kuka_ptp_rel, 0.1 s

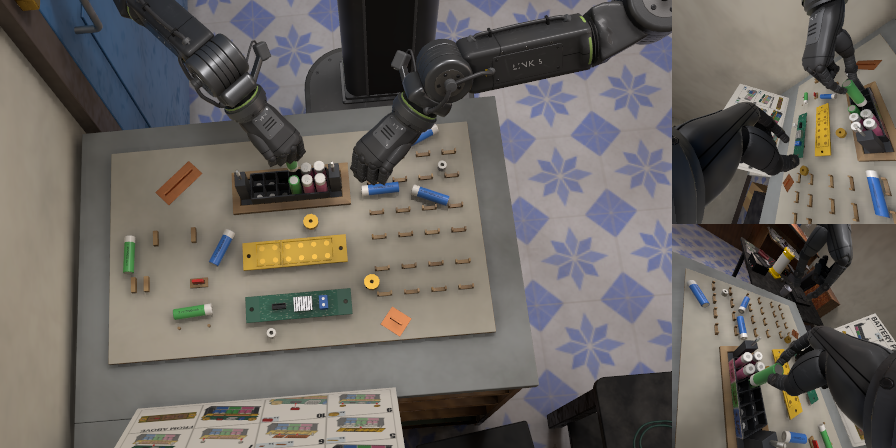R joints 3 51 -16 126 55 -65 -8, 418 -210 149, 5 -1 -100, 70 71 3, 5, tips 17 27 105, 17 52 106, 6 38 53, -9 36 47, -18 35 43. L joints 71 25 -90 108 39 -48 37, 482 -79 201, 19 -11 -98, -52 83 -20, 11, tips 13 -23 105, 13 -56 106, 5 -37 62, -8 -34 55, -18 -33 50. Torso joints 870. Base. Camera 960 -101 1364, -32 -3 -95, 7 100 -6

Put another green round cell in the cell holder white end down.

R: PTP_REL {A1 -0.39, A2 -0.35, A3 -0.49, A4 -0.69, A5 -0.69, A6 0.71, A7 -0.49}
R: GRIP(0.0)
L: GRIP(11.2)
